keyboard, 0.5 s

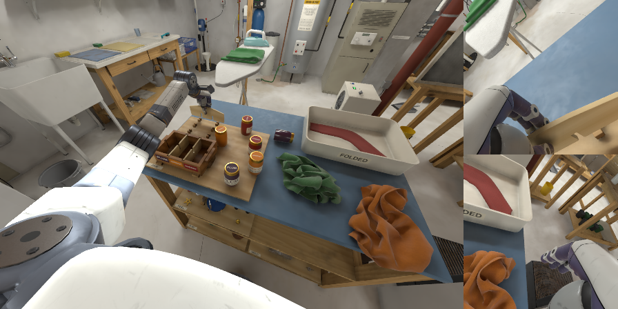R 518 299 159, 0 100 0, 76 0 65, 96, tips 15 -12 123, 21 106 124, 4 106 125, -13 107 122, -28 104 102. L -135 450 725, 0 100 0, -35 0 -94, 2, tips 15 -38 124, 24 -53 126, 6 -55 125, -9 -40 60, -21 -39 54. Camera 542, 0 74 68, 100 0 0

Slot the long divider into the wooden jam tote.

L> a22 r62 s82 i1 x2 ring -1 -2 -2 little -1 -2 -3
